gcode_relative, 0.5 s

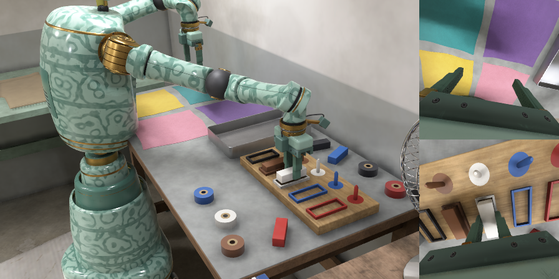R 411 -703 60, -1 -1 -100, 1 -100 1, 27. L 411 -38 201, 0 0 -100, 0 -100 0, 110. Base. Camera -167 -1555 689, 34 83 -45, 91 -41 -8

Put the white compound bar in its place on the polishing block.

T1 G91 G1 X0.8 Y-0.3 Z-8.8 A0.0 B0.0 C0.0 S0.0
